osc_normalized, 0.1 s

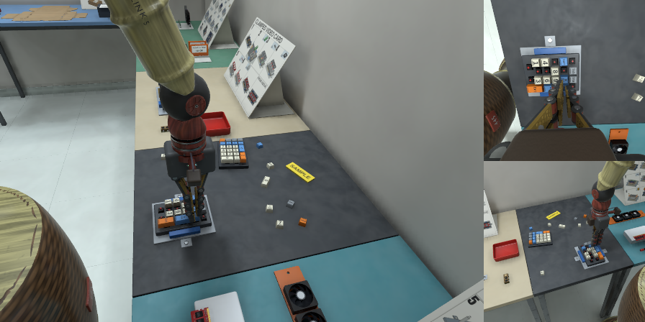R 432 92 60, 0 0 -100, 100 -10 0, 4. Camera 349 -346 552, 31 72 -62, 93 -37 5

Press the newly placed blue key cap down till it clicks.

[-0.002, -0.001, -0.038, 0.000, 0.000, 0.000, 0.89]
